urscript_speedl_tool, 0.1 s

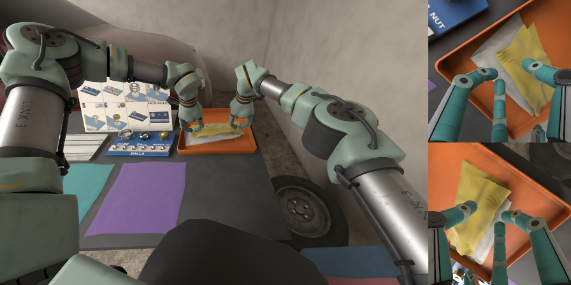R 103 399 554, -1 96 29, 3 29 -96, 30, tips 0 -45 147, 10 6 147, -10 6 147. L -88 403 535, -1 96 28, -4 -28 96, 30, tips 0 45 147, 10 -6 147, -10 -6 147. Base. Head 18 42. Camera 483, 0 67 74, 100 0 0

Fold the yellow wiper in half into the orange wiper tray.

speedl(in_tool([-0.019, 0.037, -0.072, -0.19, -0.01, -0.02]), a=5) # right
rq_move(202) # right
set_thumb([0.000, 0.000, 0.000]) # right
set_index([0.000, 0.000, 0.000]) # right
set_middle([0.000, 0.000, 0.000]) # right
speedl(in_tool([0.028, -0.028, -0.082, 0.11, -0.02, -0.02]), a=5) # left
rq_move(202) # left
set_thumb([0.000, 0.000, 0.000]) # left
set_index([0.000, 0.000, 0.000]) # left
set_middle([0.000, 0.000, 0.000]) # left
set_base([0.000, 0.000, 0.00])
set_head([0.00, 0.00])
